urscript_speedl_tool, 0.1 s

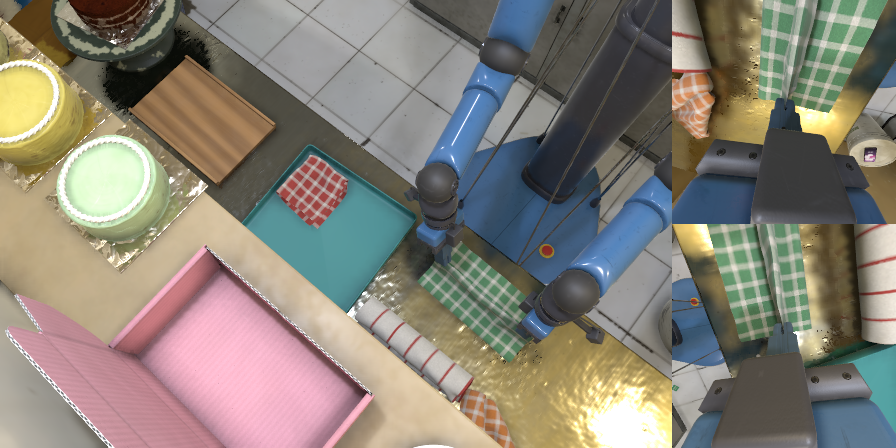R 165 1190 332, 14 91 -39, -69 -20 -70, 2. L 323 1193 177, -14 98 -14, 68 20 70, 2. Base. Camera 2078, -5 94 33, 100 5 0

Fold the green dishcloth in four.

speedl(in_tool([-0.022, -0.064, 0.050, 0.07, -0.01, 0.03]), a=5) # right
rq_move(251) # right
speedl(in_tool([0.002, 0.065, 0.061, 0.00, 0.00, 0.00]), a=5) # left
rq_move(249) # left
set_base([0.000, 0.000, 0.00])
